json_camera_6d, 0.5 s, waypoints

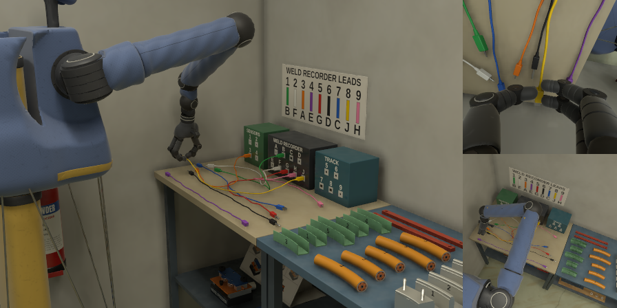R -204 19 2506, -10 90 43, -81 17 -56, 5, tips 0 -15 159, 15 11 160, -15 14 160. Base. Camera 739, -2 -97 -26
{"arm": {"position": [-0.204, 0.019, 2.506], "rotation": [0.575, 0.405, -0.710, -0.811, 0.173, -0.559], "gripper": 0.005, "thumb": [0.000, -0.015, 0.159], "index": [0.015, 0.011, 0.160], "middle": [-0.015, 0.014, 0.160]}, "base": [0.000, 0.000, 0.000]}

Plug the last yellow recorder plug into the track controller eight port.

{"arm": {"position": [-0.096, -0.012, 2.398], "rotation": [0.244, 0.453, -0.857, -0.968, 0.064, -0.242], "gripper": 0.000, "thumb": [0.000, 0.001, 0.148], "index": [0.015, -0.001, 0.152], "middle": [-0.015, -0.002, 0.152]}, "base": [0.000, 0.000, 0.000]}
